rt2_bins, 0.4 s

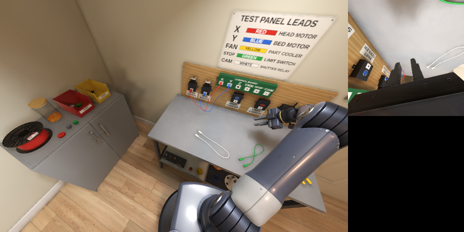R 591 -223 959, 27 54 -80, -95 0 -32, 26. Base. Camera 17 172 1537, 64 16 -75, 25 -97 0

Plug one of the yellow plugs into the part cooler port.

0 85 66 103 84 191 73 195 128 128 128
